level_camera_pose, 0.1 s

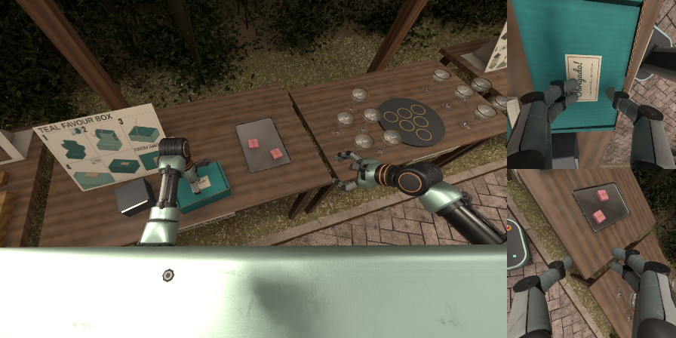R 288 599 317, -42 76 50, 22 -45 87, 57, tips 0 -38 145, 12 37 147, -12 36 147. L -227 732 317, 4 100 -8, 41 -9 -91, 40, tips 0 29 146, 12 -27 146, -12 -27 146. Base. Camera 825, 0 88 47, 100 0 0
R572650329458576550522455587057t500500500i500500500m500500500 L443683329504600492541491409040t500500500i500500500m500500500 B500500500

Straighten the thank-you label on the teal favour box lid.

R572650330458576550522455587057 L443684329504600492541491409041t500499500m500499501
